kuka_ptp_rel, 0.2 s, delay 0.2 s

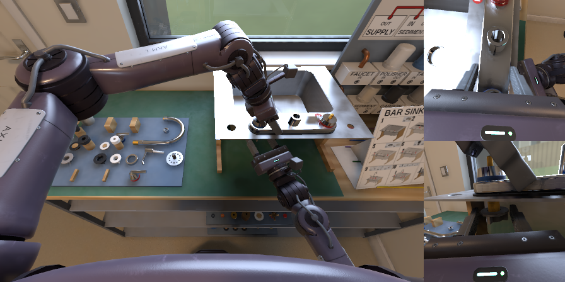R joints -26 20 -8 118 -5 14 14, 500 -145 185, 90 39 19, 40 -92 0, 55. L joints 95 5 -90 76 -57 14 78, 502 -193 240, 0 -57 -82, -100 -1 0, 57. Torso joints 763. Base. Head 0 53. Camera 129 -2 645, 60 0 -80, 0 -100 0

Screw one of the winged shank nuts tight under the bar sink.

R: PTP_REL {A1 -1.13, A2 -5.33, A3 -3.01, A4 0.86, A5 5.84, A6 -1.36, A7 -6.38}
L: PTP_REL {A1 0.00, A2 -0.03, A3 -0.01, A4 -0.06, A5 0.00, A6 0.02, A7 -0.01}
L: GRIP(46.8)
